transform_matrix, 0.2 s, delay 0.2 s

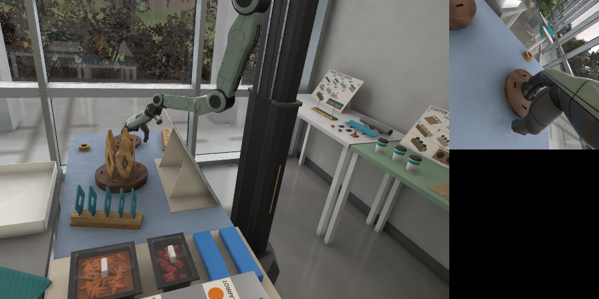R 371 -440 790, -8 -23 -97, 94 -34 0, 66, tips 19 13 149, 31 98 150, 8 98 150, -13 48 80. Base. Camera 815 974 1486, -52 -73 -44, -84 53 11
matrix: 0.332 0.940 -0.082 0.371 0.912 -0.342 -0.225 -0.440 -0.240 0.000 -0.971 0.790; gripper: 0.066; thumb: 0.019 0.013 0.149; index: 0.031 0.098 0.150; middle: 0.008 0.098 0.150; ring: -0.013 0.048 0.080
base: 0.000 0.000 0.000

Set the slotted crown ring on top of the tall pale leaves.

matrix: 0.332 0.940 -0.082 0.371 0.912 -0.342 -0.225 -0.440 -0.240 0.001 -0.971 0.790; gripper: 0.051; thumb: 0.019 0.021 0.149; index: 0.031 0.089 0.150; middle: 0.008 0.090 0.150
